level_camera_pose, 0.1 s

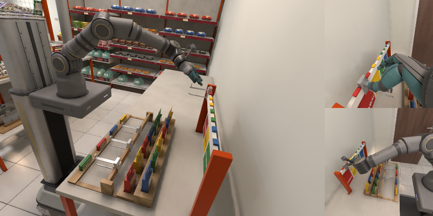R 192 209 654, 79 59 -18, -22 0 -97, 28, tips 13 12 104, 12 67 105, 5 37 62. Base. Camera 1313, 5 48 87, 99 -11 0
R548552413579559482478500403028t500500500i500500500m500500500 B500500500

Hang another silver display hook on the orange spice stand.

R529556411579559482477500403028m500500499
